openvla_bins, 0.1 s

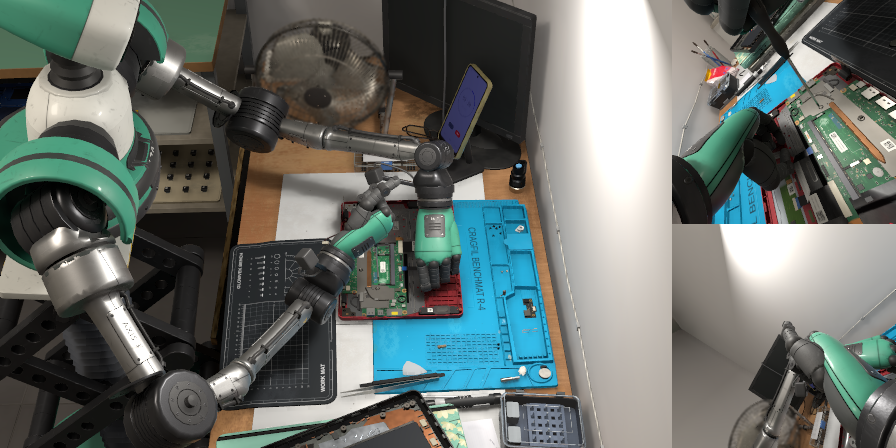R 45 -78 1573, -7 -90 43, 98 -16 -15, 0, tips 54 100 77, 23 46 56, 5 45 53, -12 42 46, -29 41 43. L 156 99 1697, 5 72 69, 3 -69 72, 1, tips 18 -35 106, 18 -59 108, 7 -43 74, -10 -40 65, -21 -39 59. Base. Camera 1246, -6 -73 -68

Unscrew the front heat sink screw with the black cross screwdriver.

134 128 127 131 150 149 0 128 128 128 128 128 128 128 128 128 128 128 128 128 128 128 128 128 128 128 128 128 7 128 128 128 128 128 128 128 128 128 128 128 128 128 128 128 128 128 128
